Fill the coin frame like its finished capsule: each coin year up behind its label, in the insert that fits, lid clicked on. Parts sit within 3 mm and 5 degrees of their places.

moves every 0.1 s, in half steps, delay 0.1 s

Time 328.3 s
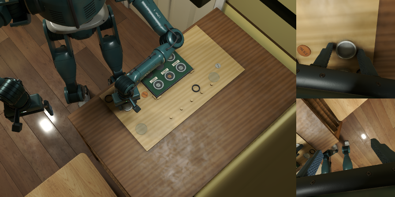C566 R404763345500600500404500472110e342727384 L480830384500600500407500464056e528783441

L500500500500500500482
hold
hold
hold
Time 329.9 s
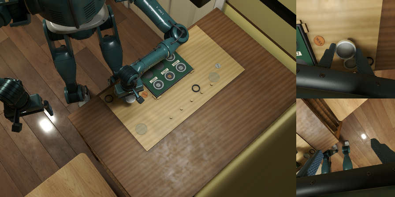C566 R404763345500600500404500472110e342727384 L485819391500600500407500464045e535779446

L561500586e561474591
L561502586
L561500586
L563500587
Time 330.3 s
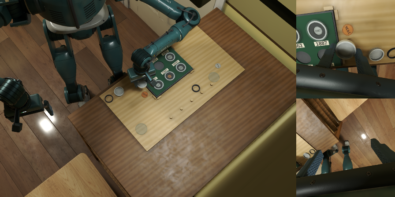C566 R404763345500600500404500472110e342727384 L498818409500600499407500464045e547774464

L563502584
L559506580
L550510569
L539514555
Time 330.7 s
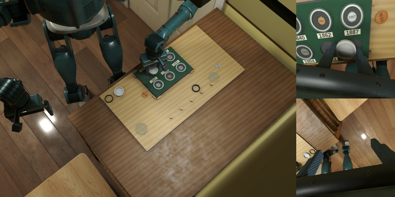C566 R404763345500600500404500472110e342727384 L510819427500600500407500464045e555762487

L524516532
L514516517
hold
L501504501
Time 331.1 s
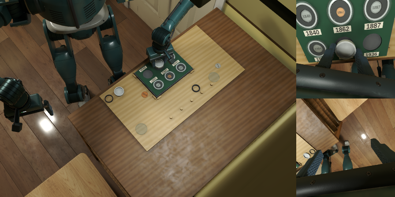C566 R404763345500600500404500472110e342727384 L516822435500600500407500464045e555754497

hold
hold
hold
L501512499490500496500
L503522497480500492500
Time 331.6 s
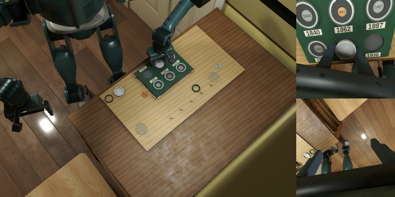C566 R404763345500600500404500472110e342727384 L516823435500600499407500464045e555754498

L501520499479500493500
L500510500486500494500
L499504501496500499500
L499502504504500501500
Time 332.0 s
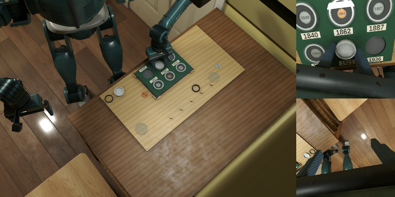C566 R404763345500600500404500472110e342727384 L516826435505599487407500464045e555751501

L500504503514500506500
L501506499523500508500
L500506497518500507500
hold
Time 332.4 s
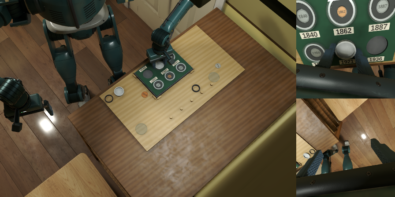C566 R404763345500600500404500472110e342727384 L516827435501600499407500464045e555754498

hold
L500500500500500500510
L500500500500500500506
L500500500
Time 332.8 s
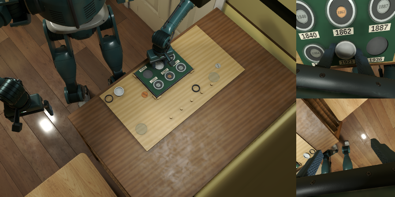C566 R404763345500600500404500472110e342727384 L516827435500600500407500464050e555755497

hold
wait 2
L500490500
L504478499
L518466487
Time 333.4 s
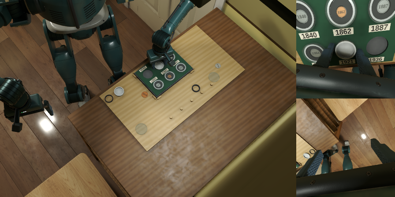C566 R404763345500600500404500472110e342727384 L516827435500600500407500464051e555755497

L537462474500500500497
L565472457
L584488443
L594498439
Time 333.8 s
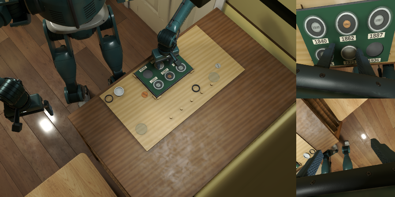C566 R404763345500600500404500472110e342727384 L524820430500600500407500464048e555753497

L597500436
L596500437500500500500
L593504437
L580512447
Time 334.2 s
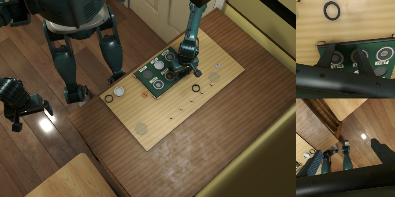C566 R404763345500600500404500472110e342727384 L544820417499600500407500464048e555758491

L566520456
L542522471
L521522487
hold
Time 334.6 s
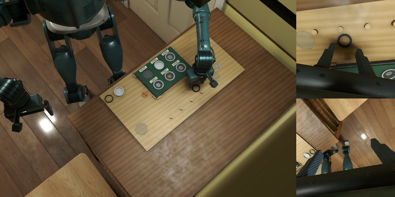C566 R404763345500600500404500472110e342727384 L558823407499600500407499464048e554764482

L501506499
hold
hold
hold
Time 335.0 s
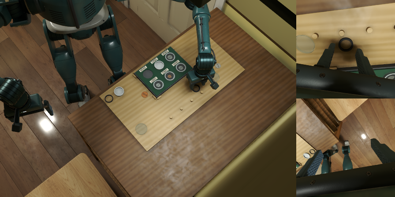C566 R404763345500600500404500472110e342727384 L559825407500600500407500464048e554764482

L500514500
L500530500
L499534501e499506496
L500526500e500500497
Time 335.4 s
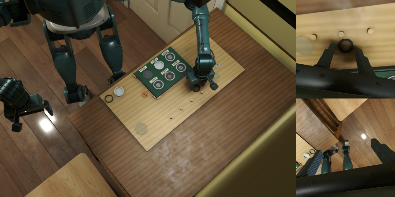C566 R404763345500600500404500472110e342727384 L559828407500600500407500464048e554765482

L501514499
L500506500
hold
hold
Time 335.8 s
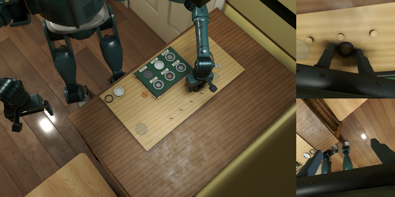C566 R404763345500600500404500472110e342727384 L559831407500600500407500464048e554765481

L500500500500500500485
hold
hold
hold
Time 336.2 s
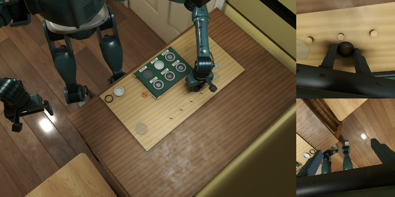C566 R404763345500600500404500472110e342727384 L559831407500600500407500464037e554765481

hold
L500500500500500500495
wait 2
L500492500
L499480501
L497462503
L489450509
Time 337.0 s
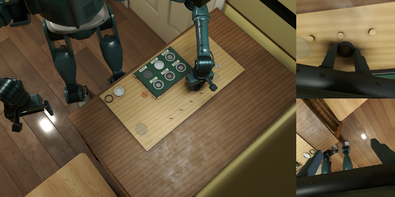C566 R404763345500600500404500472110e342727384 L559829407500600500407500464037e554765482

L463450523
L438460540
L423478553
L416492557
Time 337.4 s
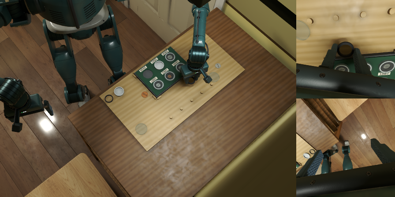C566 R404763345500600500404500472110e342727384 L549819413501600499407500464037e555760487

L413500557
L411502559
L416504557
L417506556
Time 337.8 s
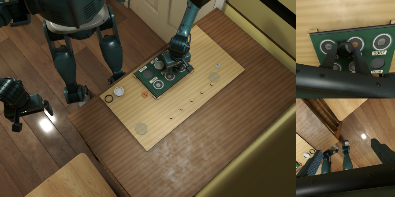C566 R404763345500600500404500472110e342727384 L531819425501600500407500464037e555755495

L430508546
L444512537
L465516524
L482516513
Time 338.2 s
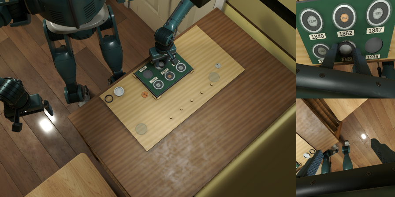C566 R404763345500600500404500472110e342727384 L518821434500600500407500464037e555753498

L493510504
hold
hold
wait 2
L501508496490500496500
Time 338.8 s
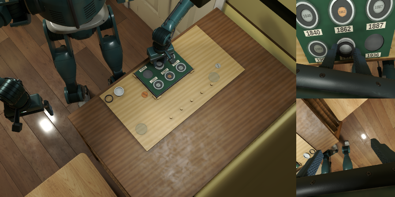C566 R404763345500600500404500472110e342727384 L516822435500600500407500464037e555754498

L503514494480500492500
L501514499480500492500
L500510500487500496500
L499506501
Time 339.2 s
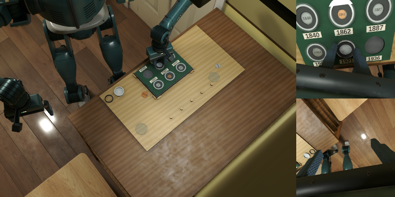C566 R404763345500600500404500472110e342727384 L516825435504599490407500464037e555751500

L499504504504500501500
L499502504514500506500
L500502500523500508500
L501502499518500507500
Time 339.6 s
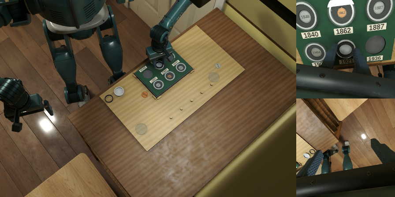C566 R404763345500600500404500472110e342727384 L516826435503600492407500464037e555752500

hold
hold
hold
L499500501500500500510
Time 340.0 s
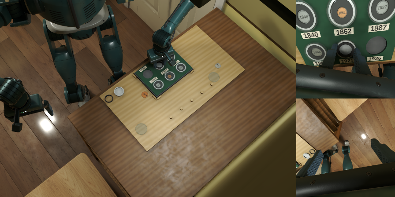C566 R404763345500600500404500472110e342727384 L516826435500600500407500464037e555755497

L500500500500500500506
L500500500
hold
hold
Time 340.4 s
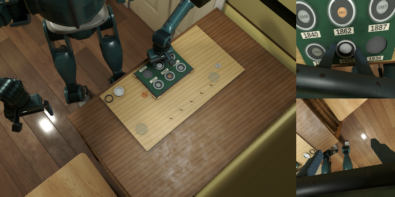C566 R404763345500600500404500472110e342727384 L516826435500600500407500464043e555755497

hold
L500490500
L503480500
L521472501
L544472501500500500495
L575478501
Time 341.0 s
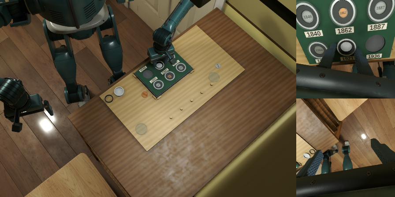C566 R404763345500600500404500472110e342727384 L518822435500600500407500464043e555753499

L596490502
L609496503
L610500502
L612500503
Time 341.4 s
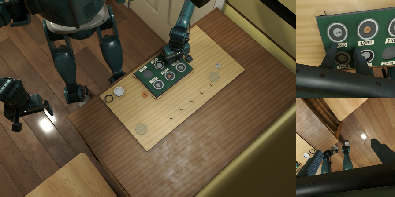C566 R404763345500600500404500472110e342727384 L536819436500600500407500464038e554743505

L610500505
L609498503
L609500503
L609502503
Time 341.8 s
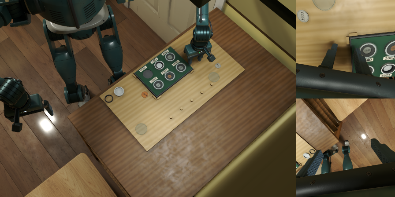C566 R404763345500600500404500472110e342727384 L559819436500600500407500464038e554740507

L605506502
L589512501
L569520501
L542522500
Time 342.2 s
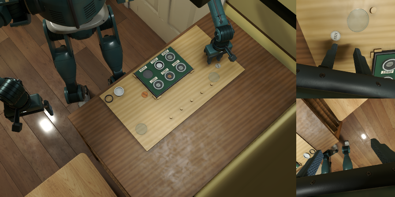C566 R404763345500600500404500472110e342727384 L581821437499600500407499464038e555745504

L520520500
L507512501
hold
hold
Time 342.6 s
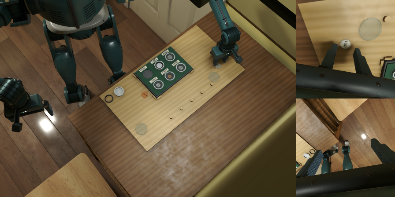C566 R404763345500600500404500472110e342727384 L587825437500600500407500464038e555748502

hold
hold
L499518499
L499534499
L500538500
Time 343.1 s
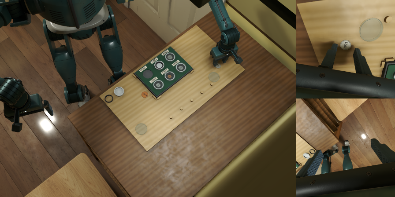C566 R404763345500600500404500472110e342727384 L587827437500600500407500464038e555748502

L503528500
L500516500
L500508500
L500502500
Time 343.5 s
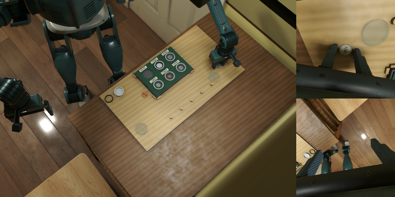C566 R404763345500600500404500472110e342727384 L587832437500600500407500464038e555751500

hold
hold
L500502500500500500486
hold
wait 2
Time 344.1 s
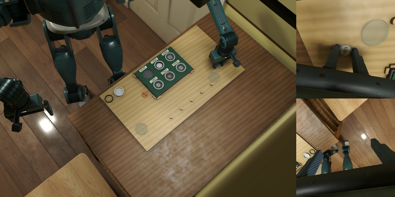C566 R404763345500600500404500472110e342727384 L587832437500600500407500464026e555751500

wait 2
L501490501500500500497
L500478500500502500500
L490456499500510500500
L476442499500520500500
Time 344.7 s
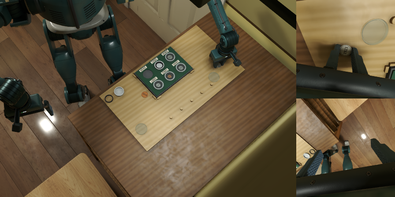C566 R404763345500600500404500472110e342727384 L587830437500600500407500464026e555750501

L443448498500532500500
L411466496500542500500
L393484498500548500500
L387494498500550500500
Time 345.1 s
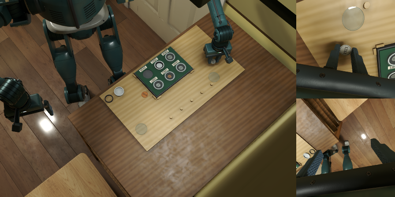C566 R404763345500600500404500472110e342727384 L576820437500600500401500485026e554743505

L385502497500548500500
L385502497501548501500
L385502497501546501500
L384502498501548501500
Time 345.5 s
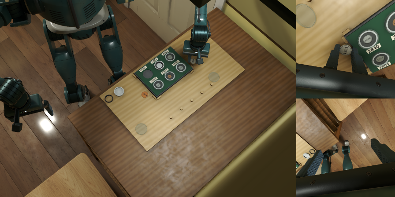C566 R404763345500600500404500472110e342727384 L552819436501600500402501520026e554740507

L387502498500548500500
L388502497500548500500
L402508496500546500500
L421512498501544501500
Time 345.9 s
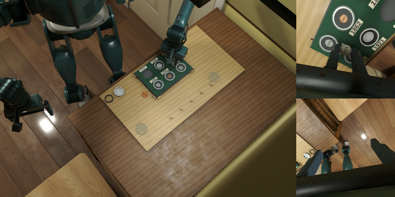C566 R404763345500600500404500472110e342727384 L528820435501600500415501553026e555746503

L449516500501538501500e501530473
L472516500501528501500
L490510499499514501500
hold
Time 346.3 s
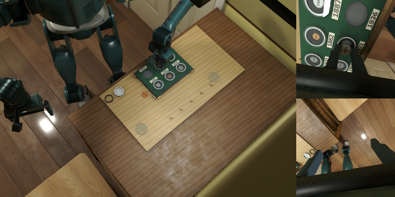C566 R404763345500600500404500472110e342727384 L516822435500600500433500574026e555753498

L500500500500500500500
L500500500
hold
hold
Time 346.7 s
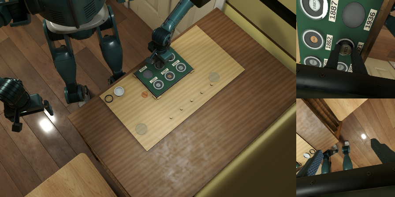C566 R404763345500600500404500472110e342727384 L516823435500600500434500575026e555754498

hold
L503508500
L503516500
L500514500
L499510499
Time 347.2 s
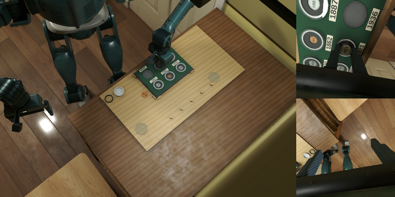C566 R404763345500600500404500472110e342727384 L516825435500600500434500575026e555754498

hold
hold
hold
L500500500500500500506
hold
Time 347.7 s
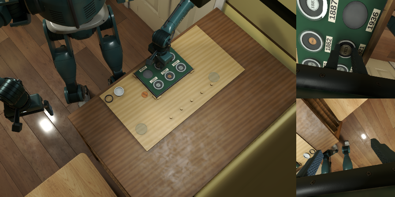C566 R404763345500600500404500472110e342727384 L516826435500600500434500575026e555755497

hold
hold
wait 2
L500492500
L503482500
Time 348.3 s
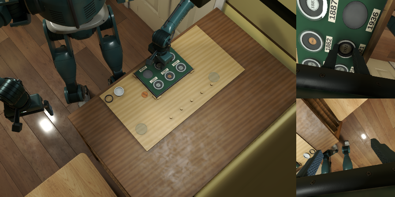C566 R404763345500600500404500472110e342727384 L516826435500600500434500575032e555755497

L518472496
L538470493500500500530
L566478487
L586490481
